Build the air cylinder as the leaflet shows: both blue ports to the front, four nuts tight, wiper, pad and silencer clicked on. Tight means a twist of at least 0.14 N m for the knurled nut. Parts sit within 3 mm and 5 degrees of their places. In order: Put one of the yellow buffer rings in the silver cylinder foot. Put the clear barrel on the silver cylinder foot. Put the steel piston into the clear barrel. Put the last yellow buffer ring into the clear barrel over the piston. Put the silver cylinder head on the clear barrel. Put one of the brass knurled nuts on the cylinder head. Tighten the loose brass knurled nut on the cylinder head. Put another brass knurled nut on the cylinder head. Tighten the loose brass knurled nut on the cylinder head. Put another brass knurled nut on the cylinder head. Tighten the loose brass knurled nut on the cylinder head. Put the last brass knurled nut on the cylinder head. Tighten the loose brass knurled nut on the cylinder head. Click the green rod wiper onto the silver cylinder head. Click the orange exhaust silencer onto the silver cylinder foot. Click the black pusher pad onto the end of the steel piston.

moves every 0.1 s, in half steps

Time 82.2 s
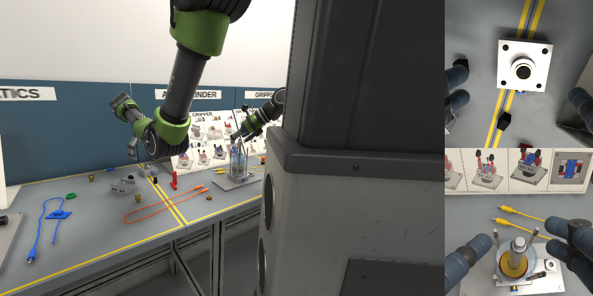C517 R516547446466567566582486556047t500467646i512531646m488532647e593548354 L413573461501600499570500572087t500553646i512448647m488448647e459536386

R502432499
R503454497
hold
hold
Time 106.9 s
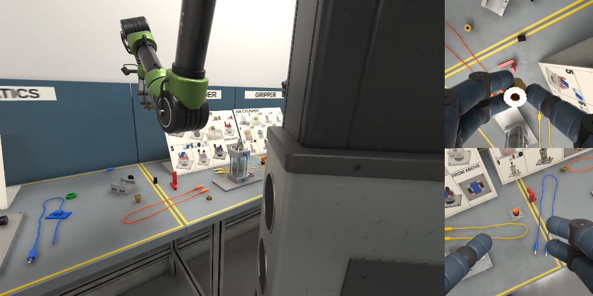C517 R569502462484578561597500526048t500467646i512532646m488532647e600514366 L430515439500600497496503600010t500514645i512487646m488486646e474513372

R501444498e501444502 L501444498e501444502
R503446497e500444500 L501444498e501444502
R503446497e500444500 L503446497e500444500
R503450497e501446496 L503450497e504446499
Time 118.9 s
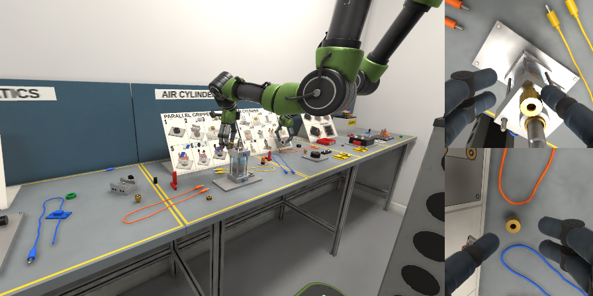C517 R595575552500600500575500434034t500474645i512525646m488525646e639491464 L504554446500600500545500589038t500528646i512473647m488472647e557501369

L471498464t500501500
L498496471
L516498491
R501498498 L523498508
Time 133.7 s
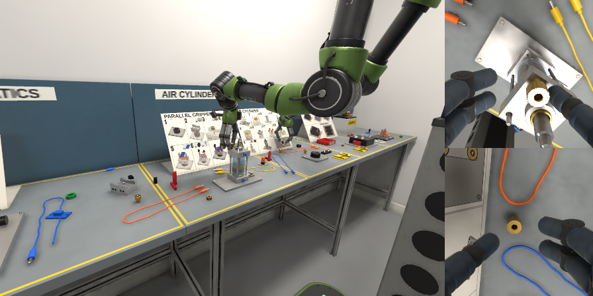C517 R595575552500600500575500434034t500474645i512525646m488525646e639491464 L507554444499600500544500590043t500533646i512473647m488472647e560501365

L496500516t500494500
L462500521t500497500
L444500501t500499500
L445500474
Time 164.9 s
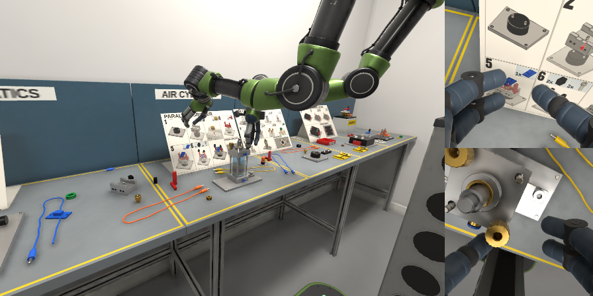C517 R528553448500600500544500590043t500468646i512528647m488528647e618493436 L464536465455575548572500569022t500520645i512480647m488481647e546499375

R472500504500502500500
R479498493t500503500
R511498480t500503500
R541496474
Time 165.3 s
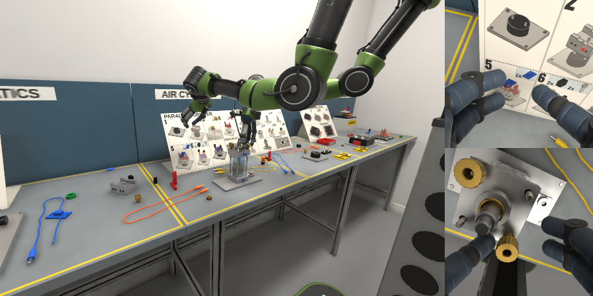C517 R525553447500600500545500589040t500471646i512528647m488528647e615491437 L464537466455575548572500569022t500520645i512480647m488481647e546499375

R559498496
R558498523
R532500535
R506500528
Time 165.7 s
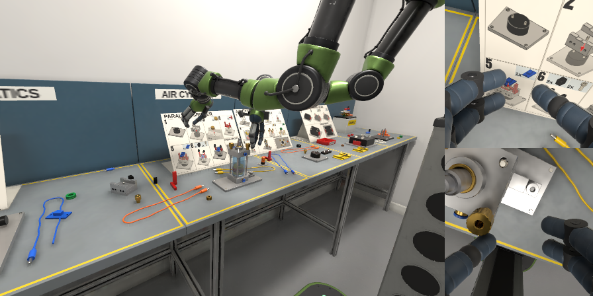C517 R533553449500600500545500589040t500471646i512528647m488528647e622495436 L464536465455575548572500569022t500520645i512480647m488481647e546499375

R487500506
R480498489
R475498484
R470498488
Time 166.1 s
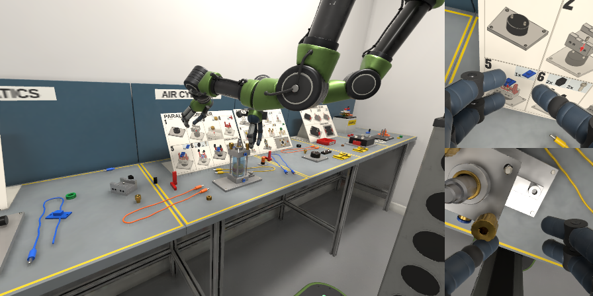C517 R531554448501600500544500590038t500473645i512528647m488528647e620494436 L464536465455575548572500569022t500520645i512480647m488481647e546499375

R466496499t500497501
R464496506
R466498505t500501500
R476498494t500503499
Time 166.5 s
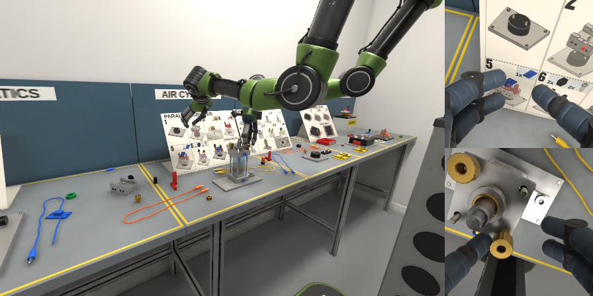C517 R525553448501600500544500590043t500468646i512528647m488528647e615492437 L464537465455575548572500569022t500520645i512480647m488481647e546499375

R509498481t500504499
R541496476
R562498498
R558498523
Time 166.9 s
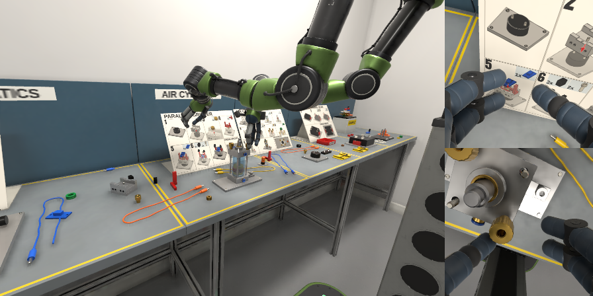C517 R530553447500600500545500589040t500471646i512528647m488528647e619494435 L464536465455575548572500569022t500520645i512480647m488481647e546499375

R532500533
R503500526
R485500506
R480498489
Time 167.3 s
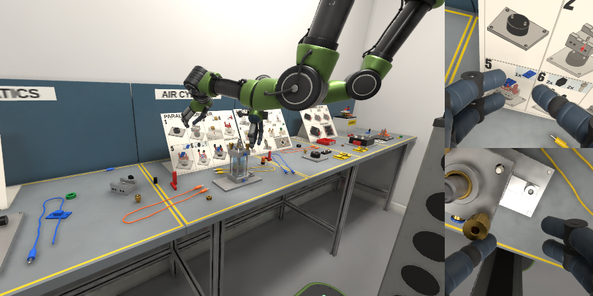C517 R532554450501600499544500590039t500472645i512528647m488528647e621494436 L464537466455575548572500569022t500520645i512480647m488481647e546499375

R477498484
R470496488
R466496497t500497501
R462496506t500496501
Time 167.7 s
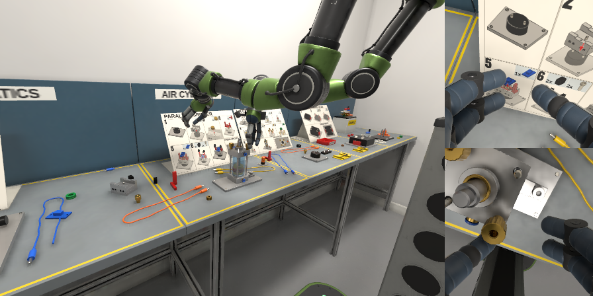C517 R529553448501600500544500590042t500469646i512528647m488528647e618493436 L465536465454575548572500569022t500520645i512480647m488481647e546499375

R462498504t500499500
R474498495
R507498481t500503499
R541496476
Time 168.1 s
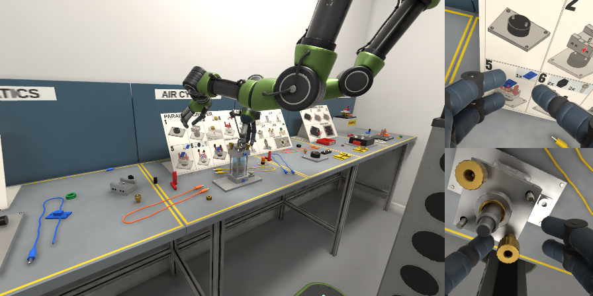C517 R525553447501600500545500589042t500469646i512528647m488528647e615491437 L463537466455575548572500569022t500520645i512480647m488481647e546499375

R562496498t500502500
R560498523
R534500534
R505500526
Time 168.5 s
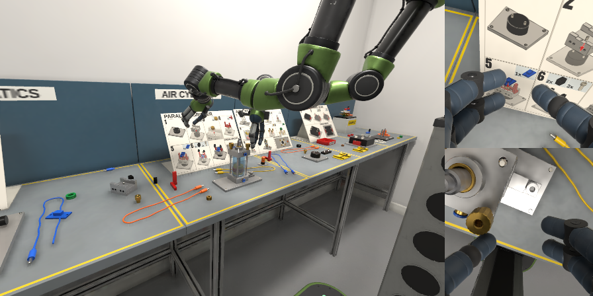C517 R533553449500600500545500589040t500471646i512528647m488528647e622495436 L464536465455575548572500569022t500520645i512480647m488481647e546499375

R485500506
R480500489
R477498484
R470498488t500497500
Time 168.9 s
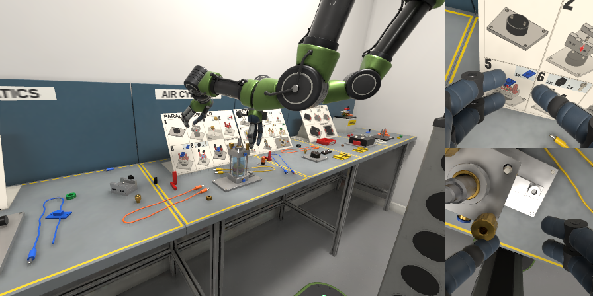C517 R531554449501600500544500590037t500474645i512528647m488528647e620494436 L464536465455575548572500569022t500520645i512480647m488481647e546499375

R466496497
R462496506t500496501
R464496504t500499500
R474498495t500503500
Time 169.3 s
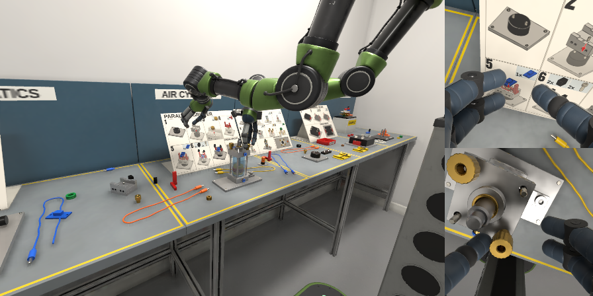C517 R525553448501600500544500590043t500468646i512528647m488528647e615492437 L464537465455575548572500569022t500520645i512480647m488481647e546499375

R509498481
R538496473t500503500
R545498475
R531498483
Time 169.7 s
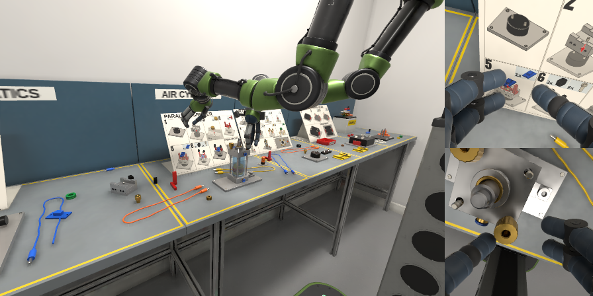C517 R529553445500600500545500589040t500471646i512528647m488528647e619493435 L464536465455575548572500569022t500520645i512480647m488481647e546499375

hold
hold
hold
hold
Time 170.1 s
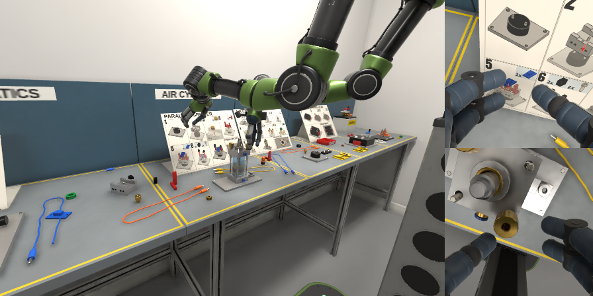C517 R529553445500600500545500589040t500471646i512528647m488528647e620494435 L464537465455575548572500569022t500520645i512480647m488481647e546499375

hold
R506498498
R508498498
R508498498
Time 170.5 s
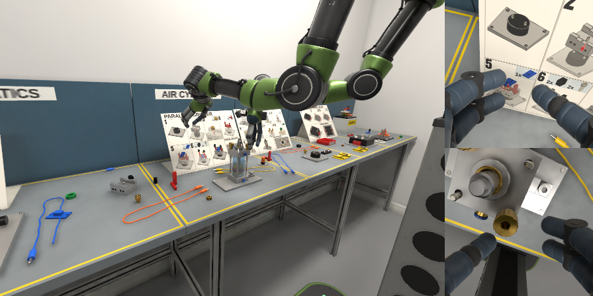C517 R530553445500600500545500589040t500471646i512528647m488528647e620494435 L464537465455575548572500569022t500520645i512480647m488481647e546499375

hold
hold
R504500501
hold
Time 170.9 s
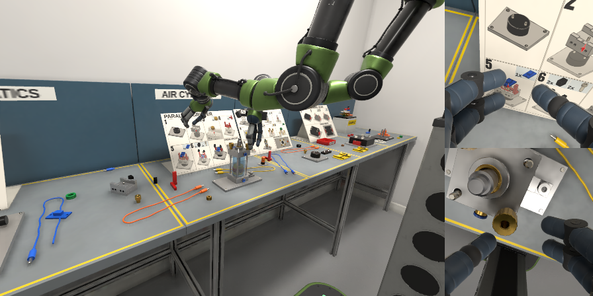C517 R530553445500600500545500589040t500471646i512528647m488528647e621494435 L464537465455575548572500569022t500520645i512480647m488481647e546499375

hold
R504498499
R508498508
R522498527
R528498542
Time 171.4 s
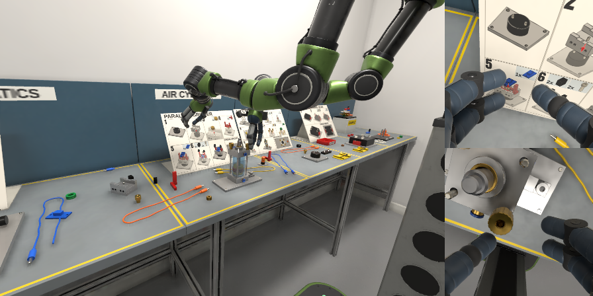C517 R531553446500600500545500589040t500471646i512528647m488528647e621494435 L464537465455575548572500569022t500520645i512480647m488481647e546499375

R515498537
R495498520
R485498498
R482500486
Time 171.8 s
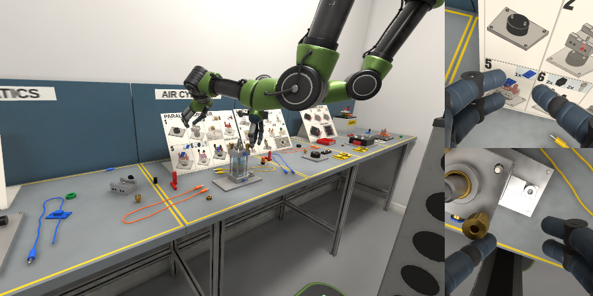C517 R532553450500600500545500589039t500472646i512528647m488528647e621494436 L464537465455575548572500569022t500520645i512480647m488481647e546499375

R475498484t500499500
R470498490
R465496499t500496500
R462496506t500496500
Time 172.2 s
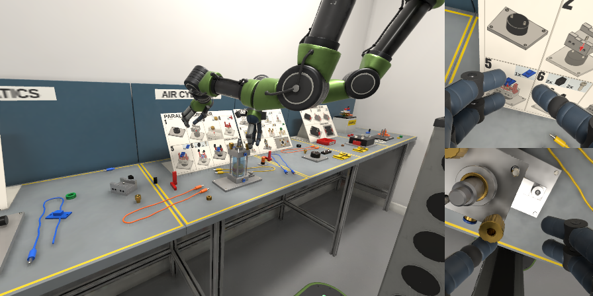C517 R529553448501600499544500590041t500470646i512528647m488528647e618493436 L464536465454575548572500569022t500520645i512480647m488481647e546499375

R463498502
R481498493
R519498478t500503500
R549496480t500502500
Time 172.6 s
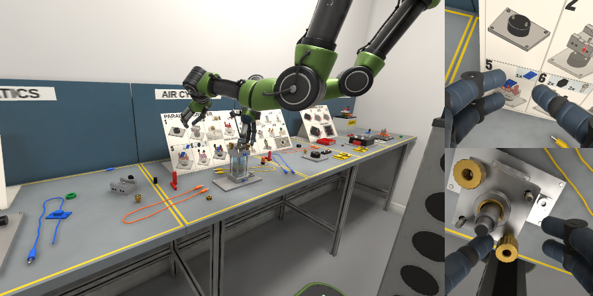C517 R525554448501600500545500590042t500469645i512528647m488528647e615492437 L463537466455575548572500569022t500520645i512480647m488481647e546499375

R564496505
R554498529t500501500
R524498533
R497500519
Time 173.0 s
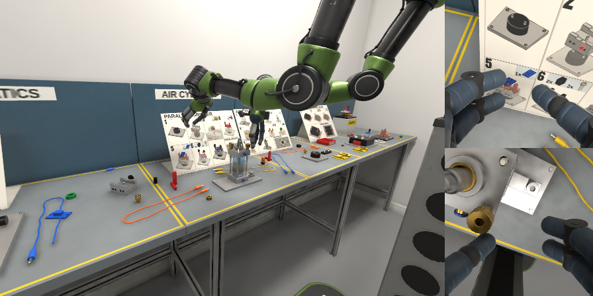C517 R533553449500600500545500589040t500471645i512528647m488528647e622495436 L464536465455575548572500569022t500520645i512480647m488481647e546499375

R482500501
R480500487
R475498484
R470498490
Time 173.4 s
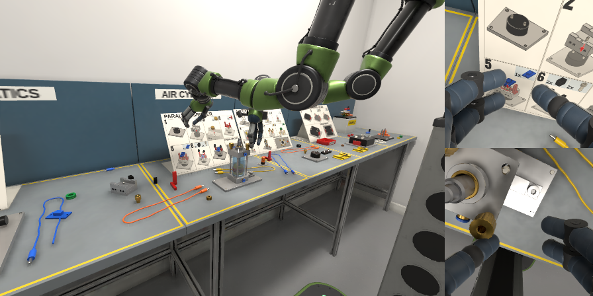C517 R531553449501600499544500590037t500474645i512528647m488528647e620494436 L464536465455575548572500569022t500520645i512480647m488481647e546499375

R465498499t500496501
R462498504t500495501
R463498502
R481498493t500503500
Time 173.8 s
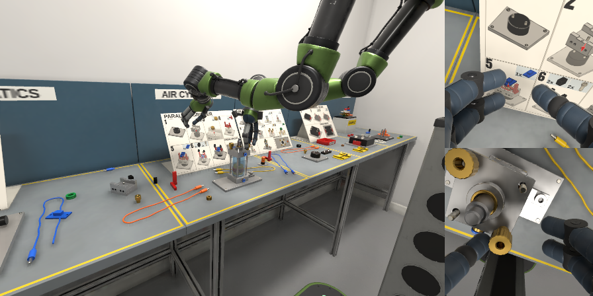C517 R525553448500600500544500590044t500467646i512528647m488528647e615491437 L464537465455575548572500569022t500520645i512480647m488481647e546499375

R519498478
R543496474t500502500
R544496478
hold
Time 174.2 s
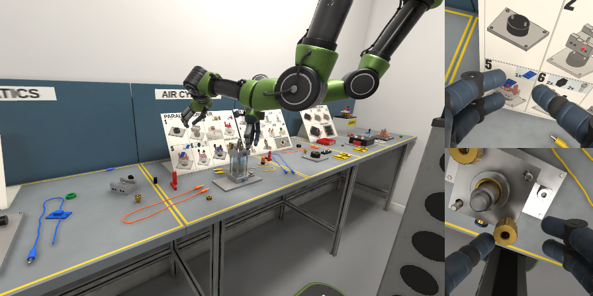C517 R529553445500600500545500589041t500470646i512528647m488528647e620494435 L464537465455575548572500569022t500520645i512480647m488481647e546499375

hold
hold
hold
R502500499
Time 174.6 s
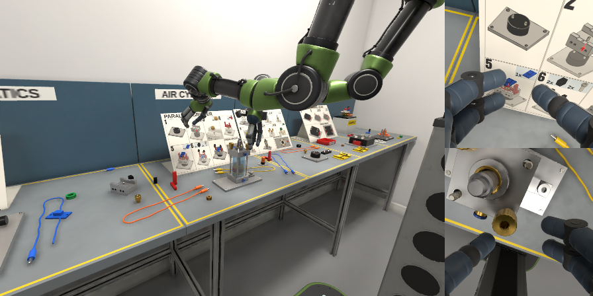C517 R530553445500600500545500589041t500470646i512528647m488528647e620494435 L464537465455575548572500569022t500520645i512480647m488481647e546499375

hold
hold
hold
R502496499
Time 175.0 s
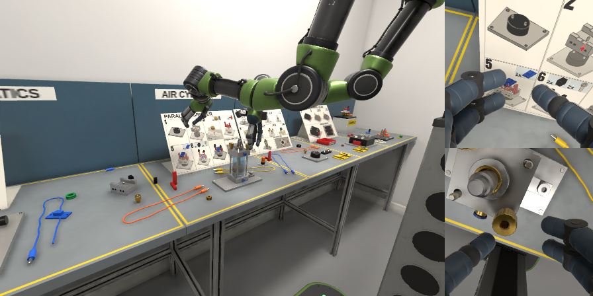C517 R530553445500600500545500589041t500470646i512528647m488528647e621494435 L464537465455575548572500569022t500520645i512480647m488481647e546499375

R502498499
R502500501
R515500517
R531500537
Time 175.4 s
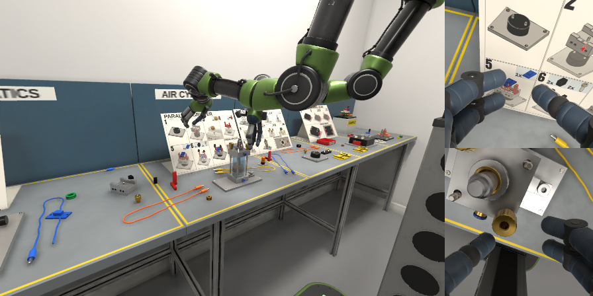C517 R530553445500600500545500589041t500470646i512528647m488528647e621494435 L464537465455575548572500569022t500520645i512480647m488481647e546499375

R526498541
R509498531
R490498509
R483498490
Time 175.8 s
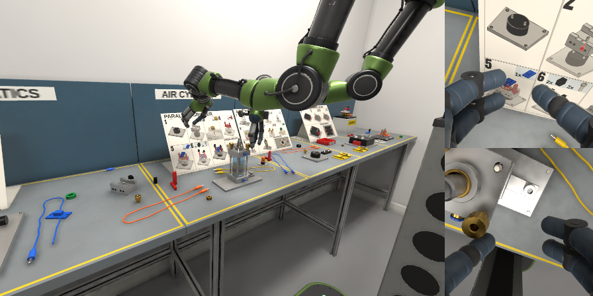C517 R532553450500600500545500589041t500470646i512528647m488528647e621494436 L464537465455575548572500569022t500520645i512480647m488481647e546499375

R479500483t500501499
R473498487
R467496494
R464496504t500497500
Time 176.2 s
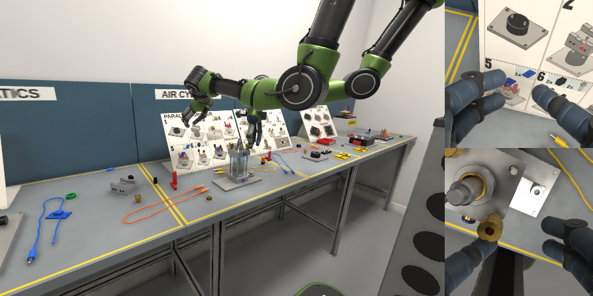C517 R530554448501600499544500590040t500471645i512528647m488528647e619493436 L464536465455575548572500569022t500520645i512480647m488481647e546499375

R464496506
R470498498t500503500
R500498485t500504500
R534498474t500503500
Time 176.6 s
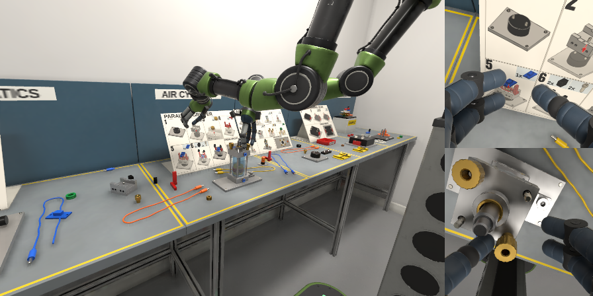C517 R524553448501600500545500590041t500470645i512528647m488528647e615491437 L463537466455575548572500569022t500520645i512480647m488481647e546499375

R558498492t500501500
R564498520
R540498532
R510500528
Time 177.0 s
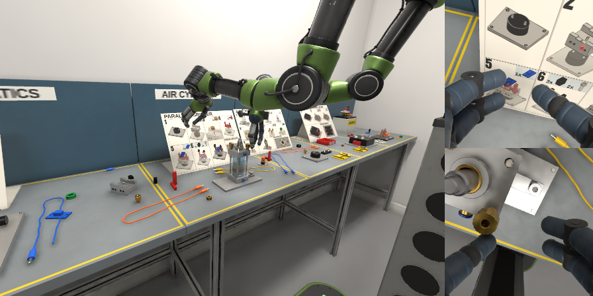C517 R533553449500600500545500589040t500471645i512528647m488528647e622495436 L464536465455575548572500569022t500520645i512480647m488481647e546499375

R488500510
R479498493
R479498483
R473496485
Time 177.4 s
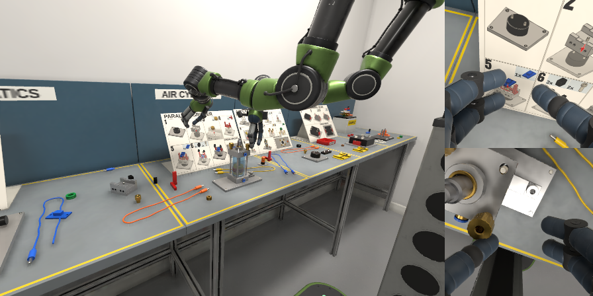C517 R531553449501600500544500590038t500473645i512528647m488528647e620494436 L464537466455575548572500569022t500520645i512480647m488481647e546499375

R467496494t500497501
R464496504t500496501
R462498506
R470500498
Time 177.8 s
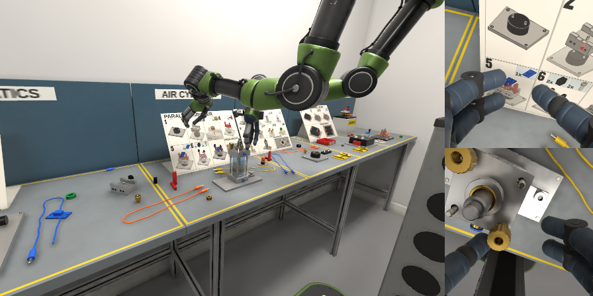C517 R526553448500600500544500590044t500467646i512528647m488528647e616492437 L464537465455575548572500569022t500520645i512480647m488481647e546499375

R500500485t500504499
R534496474
R560496492
R564498520
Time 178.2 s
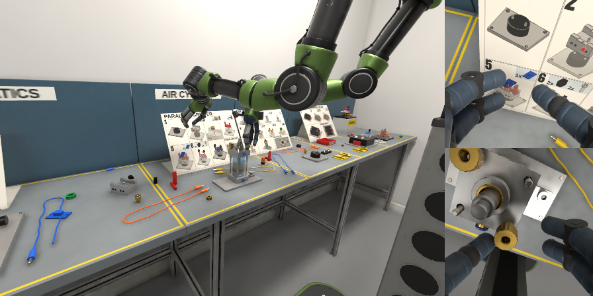C517 R528553446500600500545500589041t500470645i512528647m488528647e619493435 L464537466455575548572500569022t500520645i512480647m488481647e546499375

R540498532
R510500528
R488500510
R481500491
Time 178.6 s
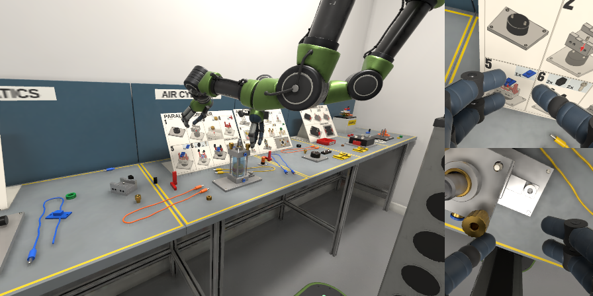C517 R532553450500600500545500589041t500470645i512528647m488528647e621494436 L464537465455575548572500569022t500520645i512480647m488481647e546499375

R479498483
R473498485
R467496494t500497501
R464496504t500496501
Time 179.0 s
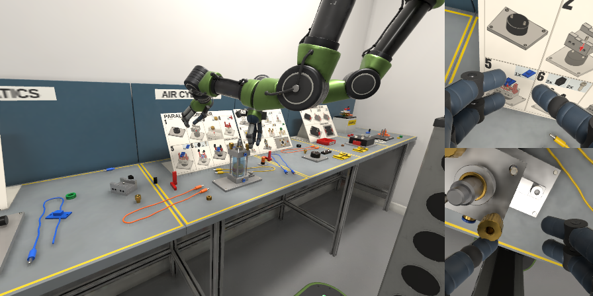C517 R530554448501600499544500590040t500471645i512528647m488528647e619493436 L464536465454575548572500569022t500520645i512480647m488481647e546499375

R464496506
R470498498t500502500
R500500485t500504500
R534498474
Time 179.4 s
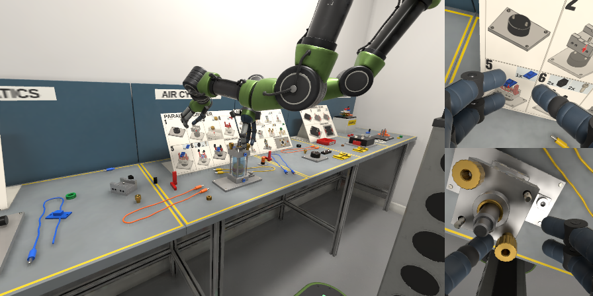C517 R524553448501600500545500590042t500469646i512528647m488528647e615491437 L463537466455575548572500569022t500520645i512480647m488481647e546499375

R558498492
R564498520
R540498532
R510500528
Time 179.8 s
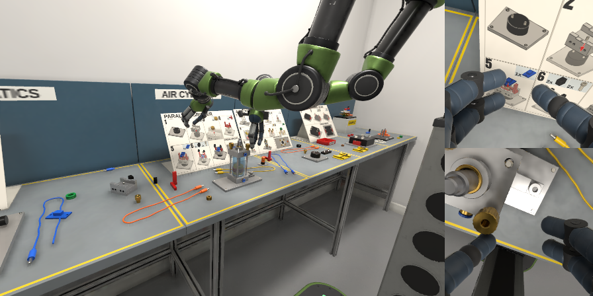C517 R533553449500600500545500589040t500471646i512528647m488528647e622495436 L464536465455575548572500569022t500520645i512480647m488481647e546499375

R488500510
R481498493
R479498483t500500499
R473498485
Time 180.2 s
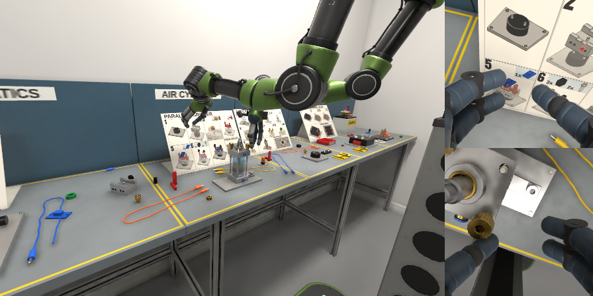C517 R531554449501600500544500590037t500474645i512528647m488528647e621494436 L464537466455575548572500569022t500520645i512480647m488481647e546499375

R467496494
R464496504t500496501
R462496504t500498500
R468498498
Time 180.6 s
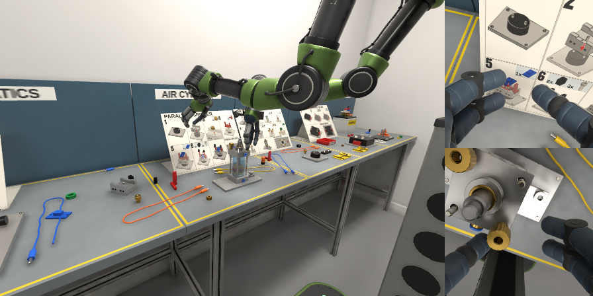C517 R526553448500600500544500590044t500467646i512528647m488528647e616492437 L464536465455575548572500569022t500520645i512480647m488481647e546499375

R500498485t500504500
R535498476t500503500
R560496492
R563498518
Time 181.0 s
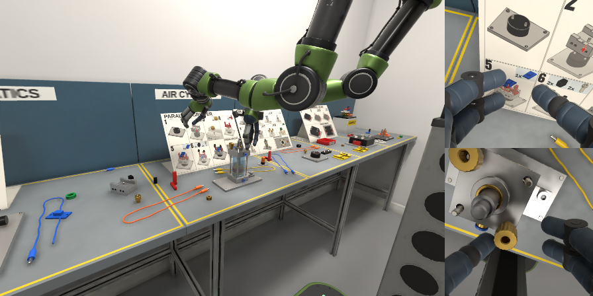C517 R528553446500600500545500589040t500471646i512528647m488528647e619493435 L464537466455575548572500569022t500520645i512480647m488481647e546499375

R540498532
R510500528
R488500510
R479500491
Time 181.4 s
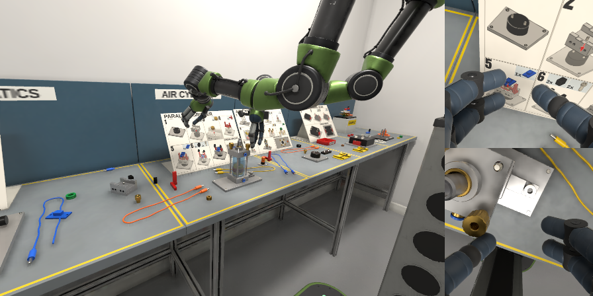C517 R532553450500600500545500589040t500471646i512528647m488528647e621494436 L464537465455575548572500569022t500520645i512480647m488481647e546499375

R479500483
R473498487
R467496494t500495501
R464496504t500494501
